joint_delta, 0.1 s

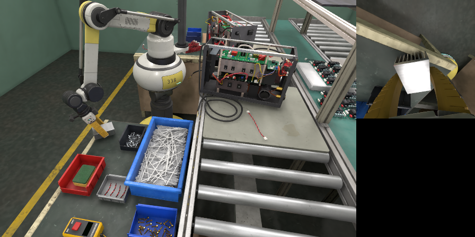R joints 80 74 162 7 111 20, 143 -459 29, 6 37 -93, -99 15 0, 68. Torso joints 79. Camera 1092 -633 824, -63 45 -63, 58 81 0

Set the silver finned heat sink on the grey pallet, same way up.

R490417475510498527486
